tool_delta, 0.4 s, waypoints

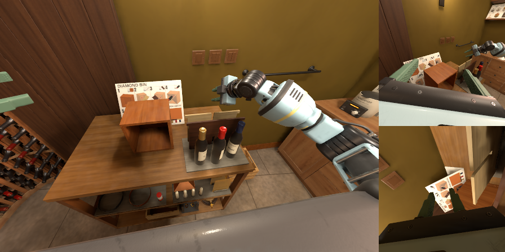R 123 309 552, -41 58 70, -6 75 -66, 36. L -401 132 268, 56 11 82, 80 18 -57, 110. Base. Camera 616, 0 68 73, 100 0 0

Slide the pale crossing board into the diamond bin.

R504520514447493514500 L500500500500500500500 B499500500
